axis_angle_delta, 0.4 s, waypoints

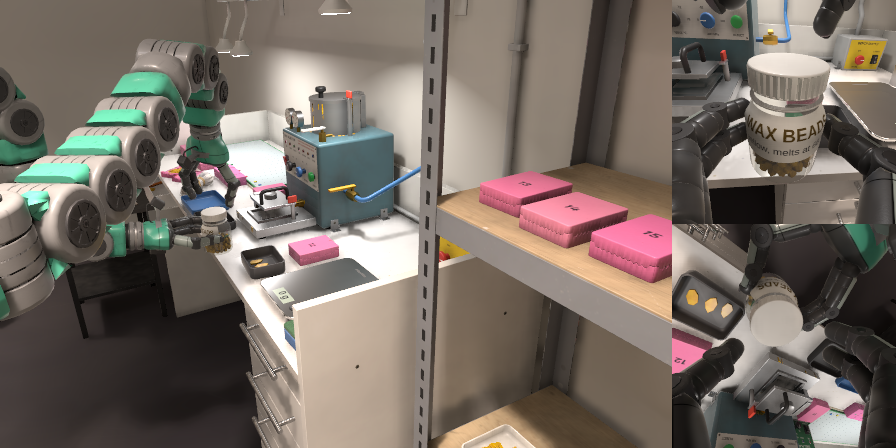R 782 185 170, 11 23 -97, -35 92 18, 68, tips 0 -44 145, 12 42 146, -12 42 147. L 775 188 85, 89 -43 -14, -43 -90 0, 56, tips 0 37 145, 12 -35 146, -12 -36 146. Camera 192 -751 542, 67 64 -39, 68 -73 -4

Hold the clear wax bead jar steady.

right position: -3.4 -1.9 -0.2; rotation: -0.29 -0.03 0.96 44.5; gripper: 6.8; thumb: 0.0 0.0 0.0; index: 0.0 0.0 0.0; middle: 0.0 0.0 0.0
left position: -3.1 -1.7 0.0; rotation: -0.16 0.10 -0.98 0.3; gripper: 4.1; thumb: 0.0 -3.2 -1.0; index: 0.0 2.6 -0.7; middle: 0.0 2.6 -0.7
